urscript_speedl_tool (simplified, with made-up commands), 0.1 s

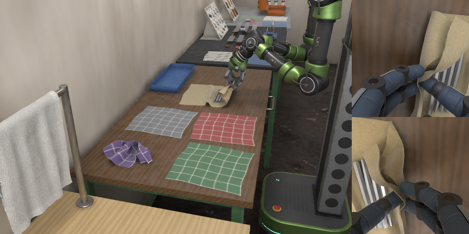R 318 651 1745, -3 100 1, 96 3 -28, 0, tips 0 -16 143, 12 -4 144, -12 -5 144. L 289 650 1649, -3 100 1, -96 -4 29, 0, tips 0 18 142, 12 8 143, -12 6 143. Base. Camera 1585, -1 45 89, 100 3 0

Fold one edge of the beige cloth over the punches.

right: speedl(in_tool([0.010, -0.028, 0.061, -0.68, 0.01, 0.00]), a=5)
right: rq_move(255)
right: set_thumb([0.000, 0.000, 0.000])
right: set_index([0.000, 0.000, 0.000])
right: set_middle([0.000, 0.000, 0.000])
left: speedl(in_tool([0.008, 0.027, 0.055, 0.60, -0.01, 0.01]), a=5)
left: rq_move(255)
left: set_thumb([0.000, 0.000, 0.000])
left: set_index([0.000, 0.000, 0.000])
left: set_middle([0.000, 0.000, 0.000])
set_base([0.000, 0.000, 0.00])
